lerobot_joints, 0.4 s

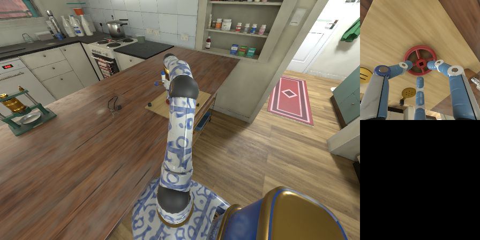R joints 70 38 27 67 -18 69 35, 405 -480 66, 11 -14 -98, 18 -97 16, 38, tips 0 -27 147, 23 13 146, -23 14 146. Torso joints 421. Base. Head -58 46. Camera -17 83 557, 37 -59 -72, -84 -53 0
{"j1.pos": 70.0, "j2.pos": 37.5, "j3.pos": 27.4, "j4.pos": 66.7, "j5.pos": -18.1, "j6.pos": 69.5, "j7.pos": 35.1, "grip.pos": 26, "thumb_x.pos": 0.0, "thumb_y.pos": -27.0, "thumb_z.pos": 146.6, "index_x.pos": 22.9, "index_y.pos": 13.3, "index_z.pos": 146.1, "middle_x.pos": -23.3, "middle_y.pos": 13.6, "middle_z.pos": 146.4, "t1.pos": 420.9, "forward.pos": 0.0, "left.pos": 0.0, "turn_left.pos": 0.0, "pan.pos": -57.7, "tilt.pos": 45.9}

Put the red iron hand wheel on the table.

{"j1.pos": 69.6, "j2.pos": 39.9, "j3.pos": 26.3, "j4.pos": 68.2, "j5.pos": -18.7, "j6.pos": 65.5, "j7.pos": 35.2, "grip.pos": 26, "thumb_x.pos": 0.0, "thumb_y.pos": -25.5, "thumb_z.pos": 146.6, "index_x.pos": 22.9, "index_y.pos": 13.4, "index_z.pos": 146.1, "middle_x.pos": -22.3, "middle_y.pos": 13.2, "middle_z.pos": 146.4, "t1.pos": 420.9, "forward.pos": 0.2, "left.pos": 0.0, "turn_left.pos": 0.0, "pan.pos": -57.6, "tilt.pos": 45.9}
